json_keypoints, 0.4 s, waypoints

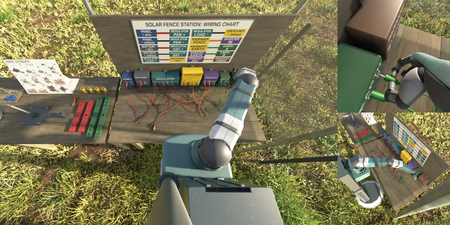R 684 -344 61, 42 43 -80, -12 -85 -52, 2, tips 18 34 106, 23 57 107, 7 45 62. Base. Head 0 64. Camera 2 173 896, 44 0 -90, 0 -100 0
{"arm": {"points": [633.4, -395.6, 157.1, 684.8, -334.5, 66.9, 682.3, -352.8, 55.7], "thumb": [18.4, 34.4, 105.7], "index": [23.0, 56.9, 107.5], "middle": [6.5, 44.9, 61.8]}, "base": [0.0, 0.0, 0.000], "head": [0.001, 1.116]}

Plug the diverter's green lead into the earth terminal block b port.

{"arm": {"points": [638.6, -398.2, 161.2, 690.1, -337.6, 70.7, 687.9, -354.5, 60.3], "thumb": [22.4, 47.5, 99.2], "index": [22.1, 42.0, 96.8], "middle": [6.6, 44.9, 62.8]}}
